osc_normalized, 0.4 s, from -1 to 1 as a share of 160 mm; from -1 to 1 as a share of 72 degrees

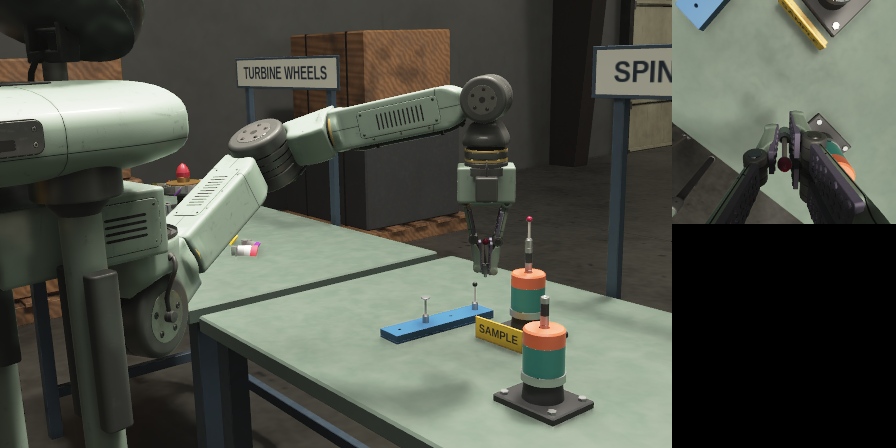R 705 -221 186, 0 1 -100, 58 -81 0, 10. Base. Camera -276 -879 502, 69 69 -21, 70 -71 -3

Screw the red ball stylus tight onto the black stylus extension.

[-0.187, -0.584, 0.125, 0.000, 0.003, 0.359, 1.00, 0.000, 0.000, 0.000]
